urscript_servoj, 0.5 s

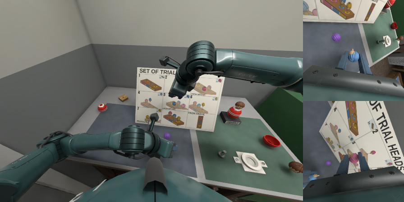R joints 99 37 -85 118 -109 84 12, 476 -83 213, 53 12 -84, 81 -38 45, 28. L joints 47 24 -75 133 -145 74 -114, 305 -73 62, 28 -62 -74, -56 -73 39, 31. Torso joints 317. Base. Camera 113 2 473, 75 2 -66, 2 -100 0
servoj([1.7238, 0.6490, -1.4799, 2.0655, -1.9070, 1.4650, 0.2165]) # right
rq_move(190) # right
servoj([0.8151, 0.4216, -1.3101, 2.3193, -2.5285, 1.2987, -1.9920]) # left
rq_move(184) # left
set_torso([0.317])
set_base([0.000, 0.000, 0.0000])

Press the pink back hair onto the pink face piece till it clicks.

rq_move(196) # right
servoj([0.8149, 0.4222, -1.3101, 2.3202, -2.5290, 1.2988, -1.9917]) # left
rq_move(191) # left
set_base([0.001, 0.008, -0.0499])
